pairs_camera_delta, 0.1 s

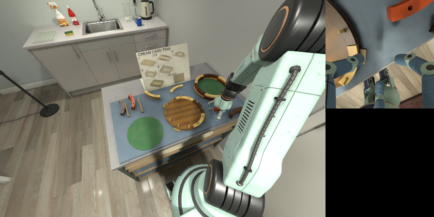R 332 32 734, -1 60 80, 70 57 -43, 59, tips 0 -38 146, 32 19 146, -33 19 147. Base. Head -22 53. Camera 696, 0 -60 -80

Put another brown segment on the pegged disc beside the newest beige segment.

position x=+60 y=-14 z=+10 rotation rx=+0.0 ry=+4.3 rz=+4.9 grip=+1 thumb thumb_x=+0 thumb_y=+1 thumb_z=+0 index index_x=+0 index_y=+0 index_z=+0 middle middle_x=+0 middle_y=+0 middle_z=+0 | base forward=+0 left=+0 turn_left=+0.0
